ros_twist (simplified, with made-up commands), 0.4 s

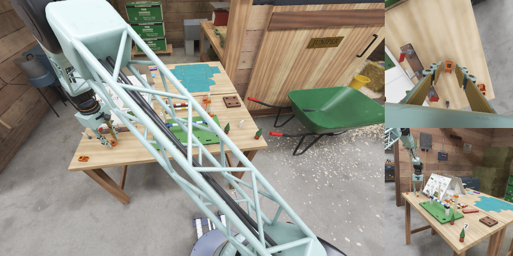R 576 713 46, 0 0 -100, -94 33 0, 47. Base. Camera 58 213 754, 66 3 -75, 4 -100 0

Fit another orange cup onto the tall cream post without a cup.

twist: {linear: {x: 0.000, y: 0.001, z: -0.041}, angular: {x: -0.01, y: 0.01, z: 0.00}}
gripper: {position: 0.016}
cmd_vel: {linear: {x: 0.000, y: 0.000}, angular: {z: 0.000}}
